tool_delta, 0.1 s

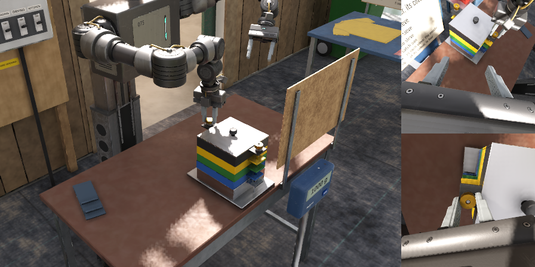R 39 823 1342, 1 100 2, 91 0 -41, 29. L 231 650 1530, -22 71 -67, -95 0 31, 71. Base. Camera 1049, 0 55 83, 100 -1 0

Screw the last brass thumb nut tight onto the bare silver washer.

R499500500500499545495 L500500500500500500500 B500500500
